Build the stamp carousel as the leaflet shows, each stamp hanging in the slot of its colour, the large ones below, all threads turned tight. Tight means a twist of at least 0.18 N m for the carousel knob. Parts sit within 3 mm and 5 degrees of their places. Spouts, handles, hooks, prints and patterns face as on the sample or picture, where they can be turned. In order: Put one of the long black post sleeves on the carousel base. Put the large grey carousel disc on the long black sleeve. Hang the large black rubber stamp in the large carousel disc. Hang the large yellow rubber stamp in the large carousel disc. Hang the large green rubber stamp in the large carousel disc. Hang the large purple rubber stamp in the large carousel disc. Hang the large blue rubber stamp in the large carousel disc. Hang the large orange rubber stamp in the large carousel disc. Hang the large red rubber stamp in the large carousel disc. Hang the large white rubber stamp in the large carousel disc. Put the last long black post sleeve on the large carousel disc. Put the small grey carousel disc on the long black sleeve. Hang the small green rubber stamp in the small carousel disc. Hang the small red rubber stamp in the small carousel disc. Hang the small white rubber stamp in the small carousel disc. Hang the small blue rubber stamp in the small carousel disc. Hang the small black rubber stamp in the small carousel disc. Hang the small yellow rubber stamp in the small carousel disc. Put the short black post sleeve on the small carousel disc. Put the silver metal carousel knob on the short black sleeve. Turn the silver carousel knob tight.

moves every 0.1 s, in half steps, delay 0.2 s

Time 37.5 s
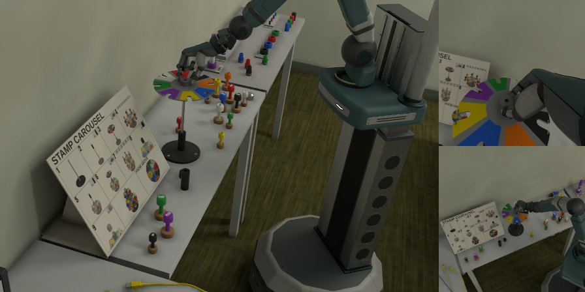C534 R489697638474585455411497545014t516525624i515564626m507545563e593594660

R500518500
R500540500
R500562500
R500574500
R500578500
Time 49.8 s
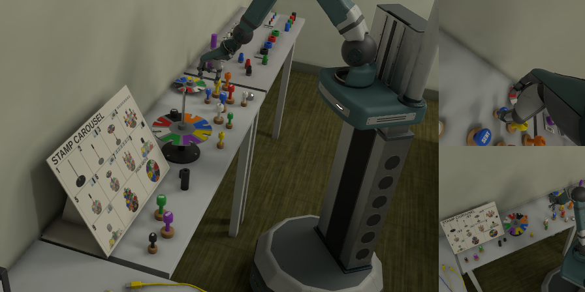C534 R511737725500600499413500550029t515516624i515577625m506544574e579609693

R532512569500514500500
R521514543501508498500
R511510522
R504504507500502500500
hold
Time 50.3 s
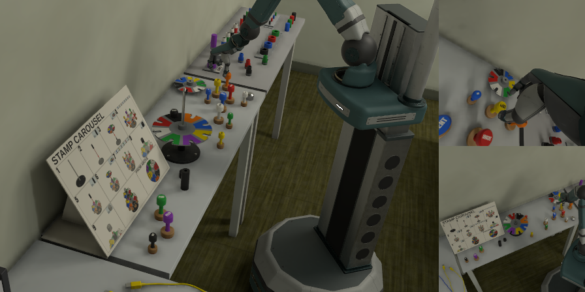C534 R519739743500600500420500560029t515516624i515577625m506544574e580611701

R502500501
hold
hold
R500514500t500505500i500495500
R498530499
R498538499t500505500i500495500
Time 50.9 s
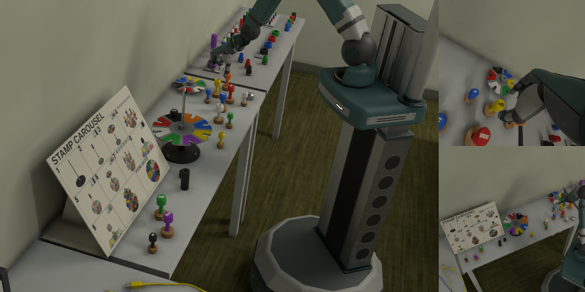C534 R519739743500600500421500561029t515516624i515577625m506544574e580612701

R500538500t500504500i500495500
R500532500t500504500i500495500
R500526500t500504500i500495500
R500514500t500504500i500495500
Rt500505500i500495500
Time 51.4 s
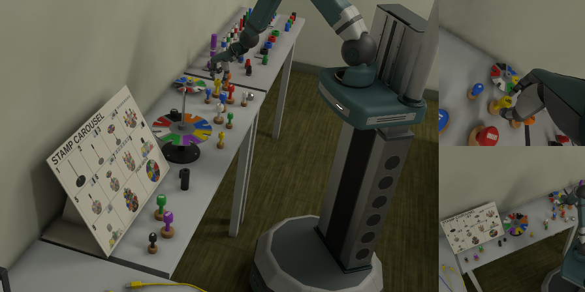C534 R519748743500600500421500561018t515524625i515569625m506544574e576618704

Rt500505500i500494500
Rt500503499i500496499
R501498498t500506498i501493498m500500498
R500478494500498500500t501511497i502489497m500500497
R500452485i502490497m500500497
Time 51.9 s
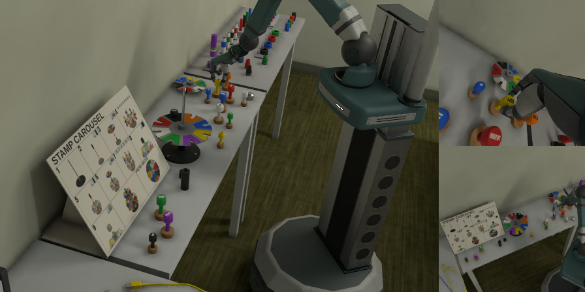C534 R519750743500600500421500561013t515526625i515565626m506544574e576618705

R500430465500494500500t501512497i502489497m500500497
R500422440500490500500m500500497
R500426419500484500500m500500497
R500442404500482500500
R499458394500480500500m500500497
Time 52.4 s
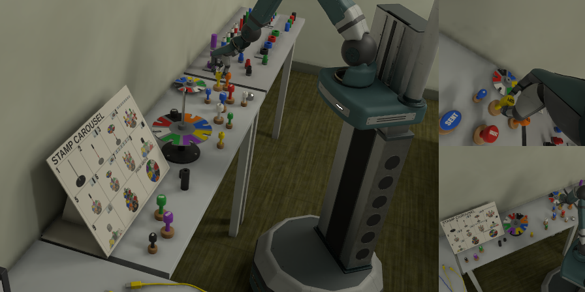C534 R519735734500600500417500556012t515527624i516564625m507544569e584605694

R499472387498478499500
R498484383498476499500m500500497
R500492382498474499500
R500498382500474500500m500501498
R503504380498472499500
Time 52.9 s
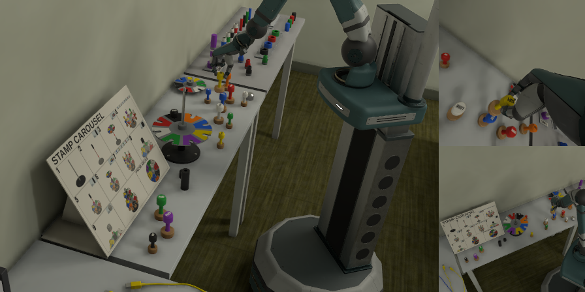C534 R519726707500600500408500539012t515527624i516564626m507544565e589597680

R503508378498472499500
R503508378498472499500
R505508379498470499500
R507510379498470499500
R508512377498470499500
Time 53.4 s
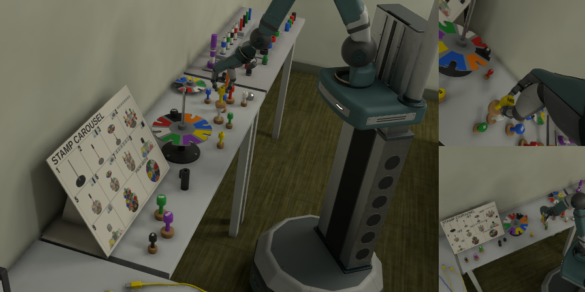C534 R521727677500600501401500515013t515527624i516564626m507545563e589596669

R506514377498468499500
R503516378500468500500
R499518379498470501500
R490522381498472501500
R482524387498474499500
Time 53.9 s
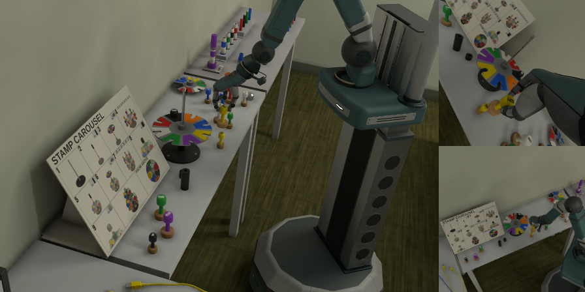C534 R522730648500600501401500487013t515527624i516564626m507545563e586598658

R478524409498480499500
R481520434498488499500
R489512464
hold
hold
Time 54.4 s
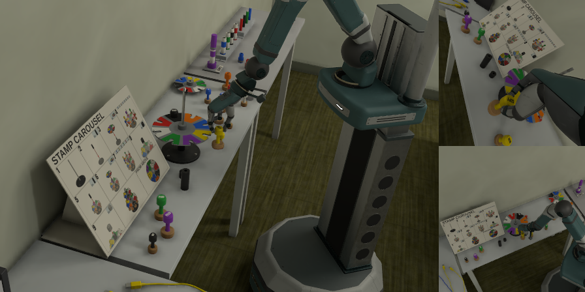C534 R518736626500600500404500471013t515527624i516564626m507545563e580603649

hold
R486498504499500502500
R474498509499502504500t502511498i501489497m500500499
R468500512499504504500
R465502513499504502500
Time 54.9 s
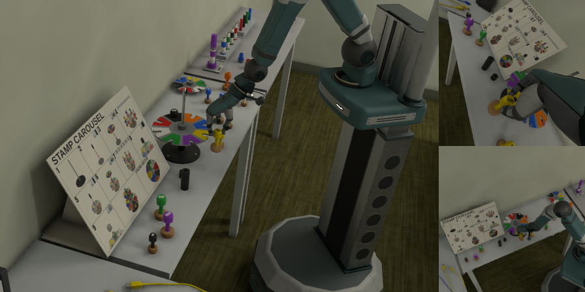C534 R516736626499600500404499471013t515527624i516564626m507545563e579604649

R467502514500504500500
R470502512500504500500
R481508509
R490512506500502500500
R495508503
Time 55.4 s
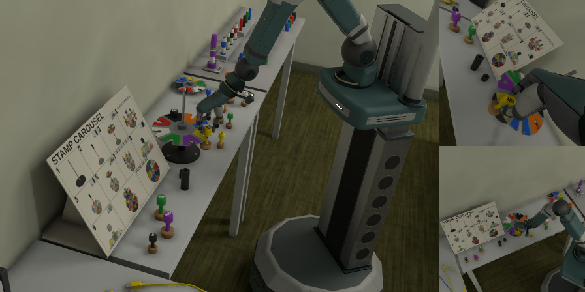C534 R508736629498600500403498474013t516527625i515564625m507545563e575606650

hold
hold
hold
Rt500506499i501495499
R500498500t500501500i500499500
Rt500498500i500502500
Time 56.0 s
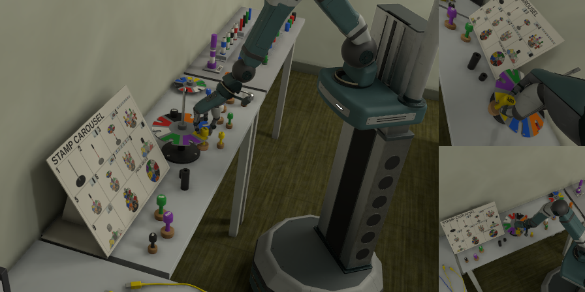C534 R507738629498600500403498475013t516527625i515564625m507545563e574607650

R500494500t500496500i500504500
R500480500t500490500i500511500m500499503
R499466496t500490500i500511500m500499507
R492466477500496500500t499494500m500498507
R484478452500490500500i500502500m500500506
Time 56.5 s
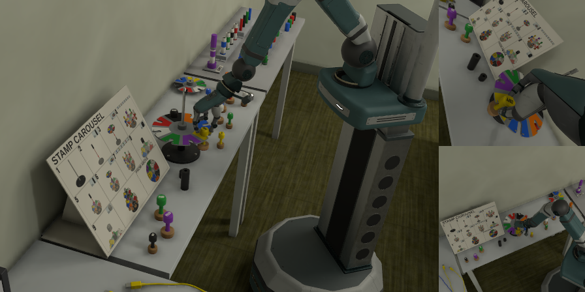C534 R507735629498600500403498475024t516519625i515573626m507544564e577605651

R472494423500486500500m500500505
R465508403500482500500t500501500
R462510392500482500500
R461508387500482500500
R461506387500484500500
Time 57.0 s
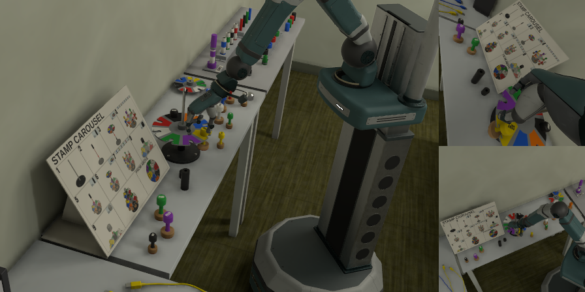C534 R501732612499600500407499464029t515516625i515577626m507543573e574609643

R463506388500484500500
R463510390498486499500m500500501
R463514390498488499500
R463516388498488499500
R463514388500488500500
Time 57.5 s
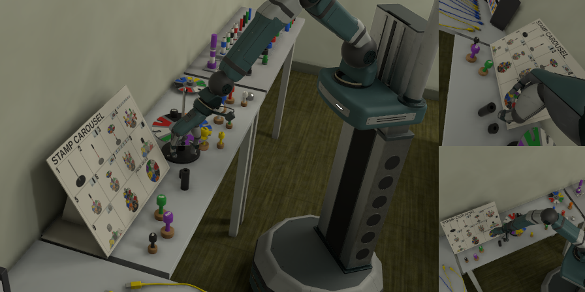C534 R490734584500600500413500452029t515516625i515577626m507543574e568622630

R462510392499488502500
R466508401499490502500
R476510425499492502500
R484514452
R491510479
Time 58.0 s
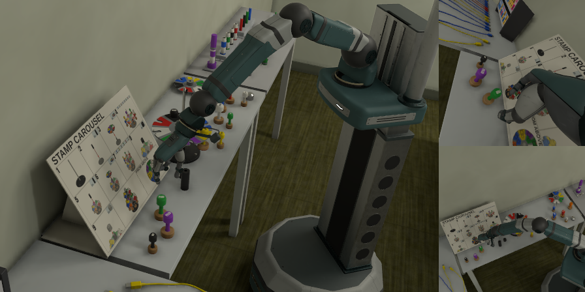C534 R481737557500600501418501443029t515516625i515577626m507543574e564640618

R498504493
R501502498500500500500
R500500500
hold
hold
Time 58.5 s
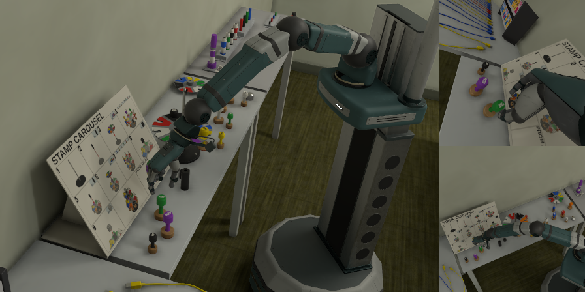C534 R479739552500600500419500442029t515516625i515577626m507543574e563644617

hold
R500514500t500506500i500494500
R500528500
R500538500t500506500i500493500
R500538500t500505500i500493500
R500534500t500505499i500493499
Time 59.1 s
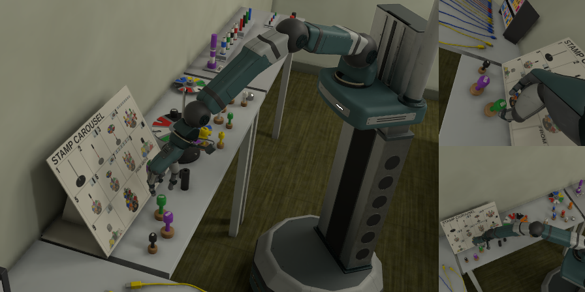C534 R479743552500600500419500442021t515521625i515572626m507543574e562647616

R502528501t500506499i500493499
R500514500i500494500
Rt500503499i500496499m500500499
Rt500507499i501493498m500500497
Rt501511498i502490497
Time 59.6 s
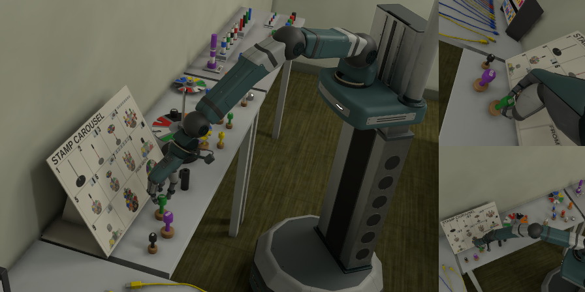C534 R479749552500600500419500442013t515526624i515565626m507543574e561650616

R501500502m500500497
R500488508t501511497i502489497m500500497
R500476516500502500500i501489497m500500497
R497470541500506500500m500500497
R496474567500510500500
R496478588500512500500m500500497
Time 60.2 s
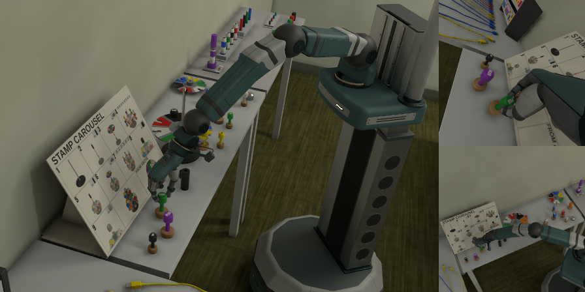C534 R479746555500600500418500442012t515527624i515564625m507544569e562645618

R496480596500514500500
R495478598500514500500m500500497
R494476602500514500500
R494476602500514500500m500501498
R496476603501516498500
